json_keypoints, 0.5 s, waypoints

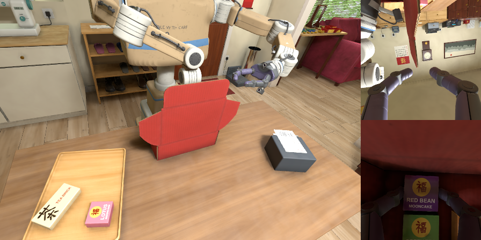R 475 -47 844, 42 0 -91, 1 -100 0, 50, tips 0 -33 146, 0 33 146. L 515 63 1099, 21 -98 -5, 98 21 6, 28, tips 0 23 146, 0 -22 146. Base. Camera 908 -340 1353, -68 36 -64, 39 92 9
{"right": {"points": [425.1, -47.2, 953.6, 474.6, -11.9, 844.5, 475.4, -81.5, 844.5], "thumb": [0.0, -32.9, 145.9], "index": [0.0, 33.2, 146.3]}, "left": {"points": [490.2, 180.5, 1104.6, 538.5, 68.1, 1100.2, 491.8, 58.3, 1097.5], "thumb": [0.0, 22.6, 145.6], "index": [0.0, -21.7, 146.3]}, "base": [0.0, 0.0, 0.000]}

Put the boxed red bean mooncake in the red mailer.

{"right": {"points": [425.2, -49.4, 953.4, 474.8, -21.4, 844.3, 475.5, -76.1, 844.3], "thumb": [0.0, -19.7, 143.1], "index": [0.0, 13.1, 141.5]}, "left": {"points": [490.1, 180.5, 1104.8, 538.6, 68.2, 1100.3, 491.5, 58.3, 1097.5], "thumb": [0.0, 22.9, 145.7], "index": [0.0, -21.8, 146.2]}}
